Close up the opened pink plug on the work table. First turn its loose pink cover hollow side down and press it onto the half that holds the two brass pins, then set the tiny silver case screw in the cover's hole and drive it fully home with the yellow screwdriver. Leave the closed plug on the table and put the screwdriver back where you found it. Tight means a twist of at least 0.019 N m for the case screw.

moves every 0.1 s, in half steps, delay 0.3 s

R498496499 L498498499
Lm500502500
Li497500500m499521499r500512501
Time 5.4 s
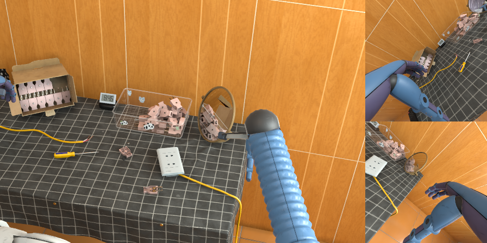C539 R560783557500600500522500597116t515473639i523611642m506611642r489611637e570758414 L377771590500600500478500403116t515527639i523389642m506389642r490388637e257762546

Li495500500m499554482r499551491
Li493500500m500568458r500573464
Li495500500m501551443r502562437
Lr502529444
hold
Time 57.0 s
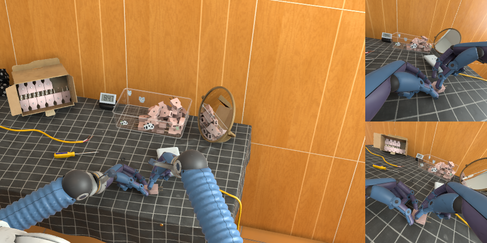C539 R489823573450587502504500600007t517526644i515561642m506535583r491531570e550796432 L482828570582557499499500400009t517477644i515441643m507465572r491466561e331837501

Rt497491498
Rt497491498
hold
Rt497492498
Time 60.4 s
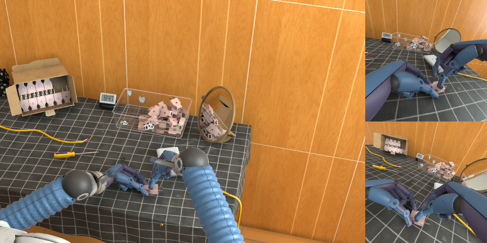C539 R489822574450587501503501600011t514521644i515561642m506534583r491529570e550796433 L482828570582557499499500400009t517477644i515441643m507465572r491466561e331837501

Rm501501498r500498499
Rr500498500
Rt497496500
Rr500499501
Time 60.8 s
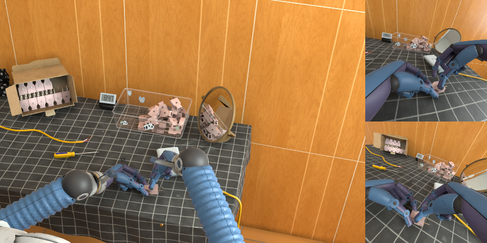C539 R489822574450587501503501600013t514520644i515561642m506534583r491528569e550796433 L482828570582557499499500400009t517477644i515441643m507465572r491466561e331837501

Rr500499501
hold
Rr500499501
R499496497r500499501
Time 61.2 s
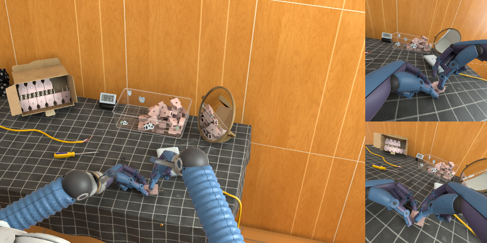C539 R489822574450587501503500600013t515519645i515561642m506533583r491525569e550796433 L482828570582557499499500400009t517477644i515441643m507465572r491466561e331837501

R498496495502502501500
R499496493r500499501
R498498490
R498498490
R499500488
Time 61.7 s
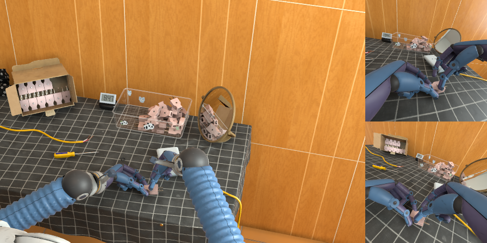C539 R489822573450587502504500600013t515519645i515561642m506533583r492524571e550796433 L482828570582557499499500400009t517477644i515441643m507465572r491466561e331837501

hold
R498498495
hold
hold
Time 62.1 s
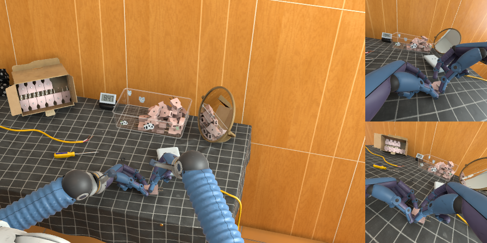C539 R489823572450586502504500600013t515519645i515561642m506533583r492523571e551795430 L482828570582557499499500400009t517477644i515441643m507465572r491466561e331837501

hold
R494496504
R489496510
R486496511
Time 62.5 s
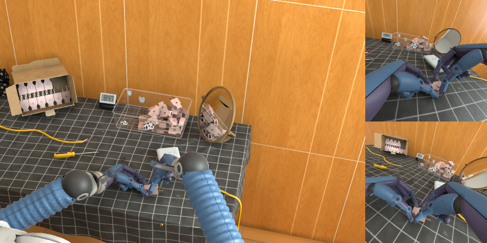C539 R489823571450586502504500600013t515519645i515561642m506533583r492523571e551795430 L482828570582557499499500400009t517477644i515441643m507465572r491466561e331837501

R489496510
R493496510501498498500
R498496508
R500498504500500500500
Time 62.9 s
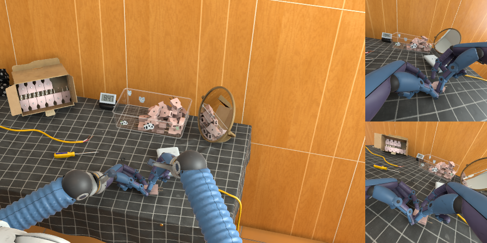C539 R487823573450586502504500600013t515519645i515561642m506533583r492523571e550796432 L482828570582557499499500400009t517477644i515441643m507465572r491466561e331837501

R502498501
hold
R501496498
hold
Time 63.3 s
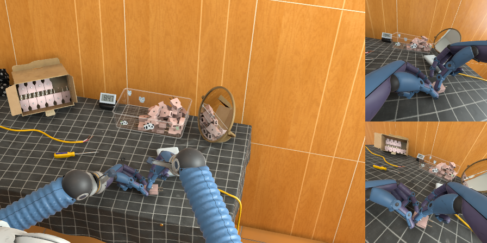C539 R487823574450587502503500600013t515519645i515561642m506533583r492523571e549797434 L482828570582557499499500400009t517477644i515441643m507465572r491466561e331837501

hold
R497496496
R499494493
R501494489
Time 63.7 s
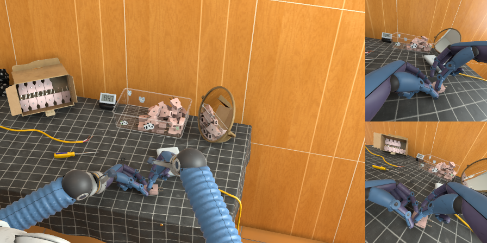C539 R488823575450587502504500600013t515519645i515561642m506533583r492523571e549797434 L482828570582557499499500400009t517477644i515441643m507465572r491466561e331837501

R504494486
R509496486
R510496487
R506496492
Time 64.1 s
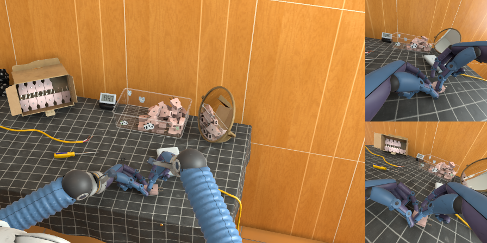C539 R488823573450587502504500600013t515519645i515561642m506533583r492523571e550796433 L482828570582557499499500400009t517477644i515441643m507465572r491466561e331837501

hold
hold
Lt498497500i500504499m500500498
Lt499499500i500501500m500500499
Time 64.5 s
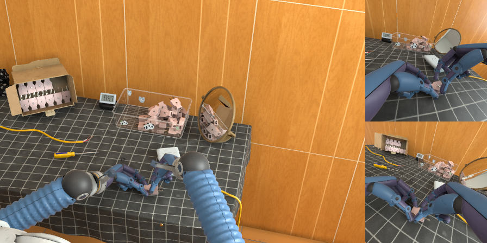C539 R490823571450587502504500600013t515519645i515561642m506533583r492523571e551795430 L482828570582557499499500400009t517477644i515441643m507465572r491466561e331837501

Lt500501500i500499500m500500499
Lm501500500
Lt500501500i500499500
Lt499502500
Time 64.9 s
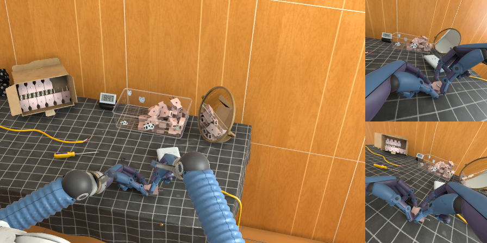C539 R490823571450587502504500600013t515519645i515561642m506533583r492523571e551795430 L482828570582557499499500400010t516477644i515441643m506465572r491466561e331837501

Lt499504500i500497500m500500499
Lt498508500i500493500m500501502r500501503
Lt498506500m500501504r500502506
Lt498503500i500497500m500501504r500502507
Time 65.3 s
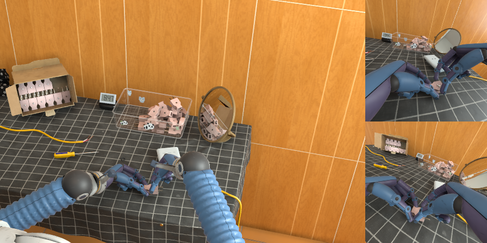C539 R490823571450587502504500600013t515519645i515561642m506533583r492523571e551795430 L482828570582557499499500400012t518479645i515439643m507465573r491466561e331837501

Lm500500503r500501505
Li500500499m500500503r500500503
Lr500500502
Lm500500503
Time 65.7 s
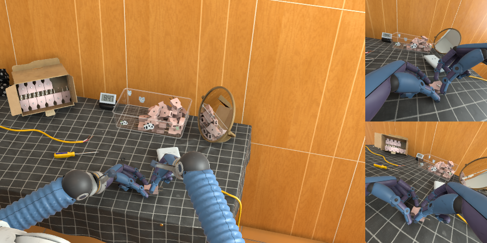C539 R490823571450587502504500600013t515519645i515561642m506533583r492523571e551795430 L482828570582557499499500400020t517485645i515433643m507466575r491468567e331837501

L495494497
L481482498m500500503e485496508
L464468501e473492516
L453456507501504503500m500500503
L448452513500510509500
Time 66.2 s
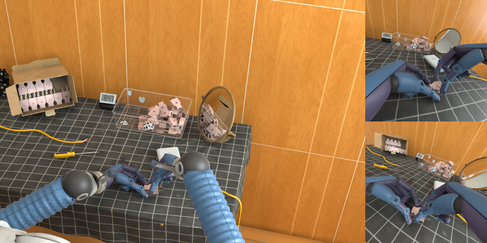C539 R490823571450587502504500600013t515519645i515561642m506533583r492523571e551795430 L482828570582557499499500400020t517485645i515433642m506466577r491468570e330837501

L441444527501518516500
L435436536501524522500e439426606
L430432540499526526500e438412612
L436436536500526524500
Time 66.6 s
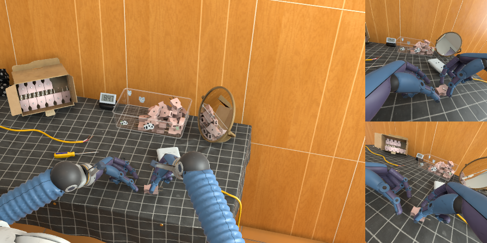C539 R490823571450587502504500600013t515519645i515561642m506533583r492523571e551795430 L473821571580560497496500400020t517485645i515433642m506466578r491468570e322834507

R499496497 L459458523499518515500
L483482508499508506500
hold
hold
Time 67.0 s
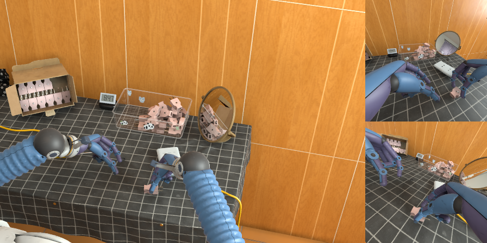C539 R490823571450587502504500600013t515519645i515561642m506533583r492523571e551795430 L459809579568572485479499402020t517485645i515433642m506466579r491468570e310818527

hold
Lt498501500i500498501m501500503
Lt498510500i501487502m500499509
L498496499t498525498i504472502m499487539
Lt499530498i506463500m498446560
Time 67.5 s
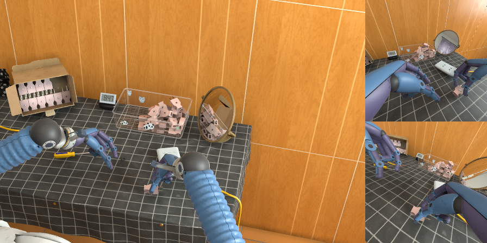C539 R490823571450587502504500600013t515519645i515561642m506533583r492523571e551795430 L457807580565574482476498403020t517485645i515433642m506466579r491468570e308816530

Lt500527496i507470498m500433549
Lt500521495m501445522
Lm501469503
Lt500507497m501486500
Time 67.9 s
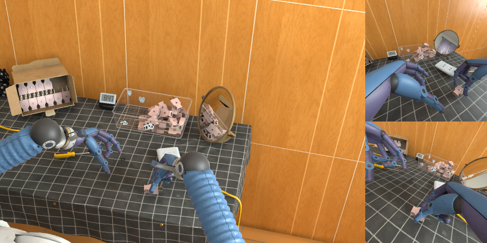C539 R490823571450587502504500600013t515519645i515561642m506533583r492523571e551795430 L457807580565574482476498403077t515510644i520399644m505437633r491468570e308816530

hold
hold
hold
hold
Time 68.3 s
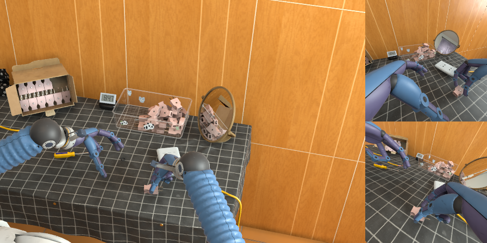C539 R490823571450587502504500600013t515519645i515561642m506533583r492523571e551795430 L457807580565574482476498403116t515526639i523389642m506390642r491468570e308816530

L490496507505516504500t500492503i500501500m500502500
L485494513510530507500t500487503i500505500m500505500
L481492517512536508500t500486504i500508500m500509500
R498496499 L482492516510536507500t500489502i500510500m500510500
L481492517510536507500t500490500i500510500m500511500
